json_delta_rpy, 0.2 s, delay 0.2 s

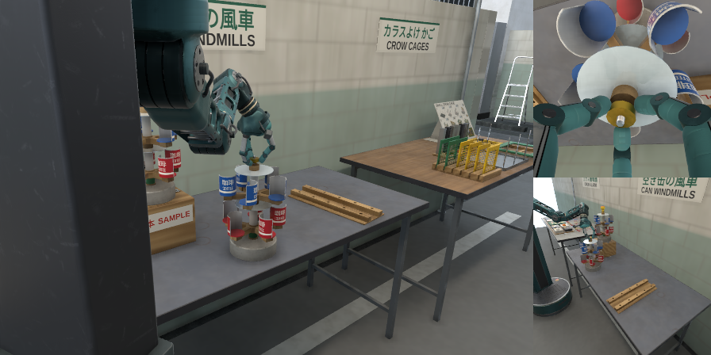R 674 157 316, 22 9 -97, -38 92 0, 28, tips 0 -22 152, 20 12 152, -19 11 152. Base. Camera -356 -364 643, 86 40 -32, 43 -90 2

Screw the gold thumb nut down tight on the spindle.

{"arm": {"position": {"x": 0.6, "y": -0.6, "z": 0.1}, "rotation": {"roll": 0.0, "pitch": 0.0, "yaw": 22.7}, "grip": 0.24, "thumb": {"thumb_x": 0.0, "thumb_y": -1.0, "thumb_z": 0.1}, "middle": {"middle_x": -1.2, "middle_y": 0.7, "middle_z": 0.0}}}
